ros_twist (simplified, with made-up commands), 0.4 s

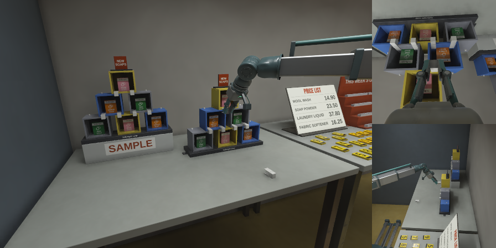R 790 483 233, 61 0 -79, 0 100 0, 17. Base. Camera 75 904 400, 92 -27 -27, -30 -95 -4

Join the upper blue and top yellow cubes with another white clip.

twist: {linear: {x: 0.034, y: -0.002, z: 0.000}, angular: {x: 0.00, y: 0.00, z: 0.02}}
gripper: {position: 0.009}
cmd_vel: {linear: {x: 0.000, y: 0.000}, angular: {z: 0.000}}
